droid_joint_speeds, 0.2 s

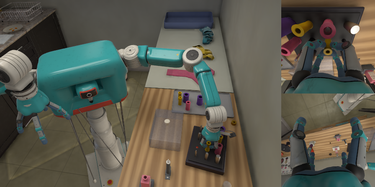R joints 118 42 -70 65 115 -115 -34, 467 -136 485, 0 0 -100, 0 100 0, 126, tips 0 -73 123, 72 0 123, 0 72 123, -72 0 123. L joints 77 73 -94 73 -76 69 19, 507 489 93, -1 0 -100, 99 11 -1, 19, tips 0 15 122, 16 0 121, 0 -17 122, -16 0 122. Torso joints 453. Base. Camera 989 54 969, -73 19 -66, 31 95 -8

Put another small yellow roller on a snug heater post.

[0.00, 0.02, 0.00, 0.02, 0.00, 0.00, 0.01, 0.00, 0.000, 0.000, 0.000, 0.000, 0.000, 0.000, 0.000, 0.000, 0.000, 0.000, 0.000, 0.000, 0.04, 0.03, 0.01, 0.05, 0.00, 0.04, 0.03, 0.79, 0.000, 0.026, 0.003, 0.023, 0.000, 0.003, 0.000, -0.022, 0.003, -0.027, 0.000, 0.004, 0.001, 0.000, 0.000, 0.00]
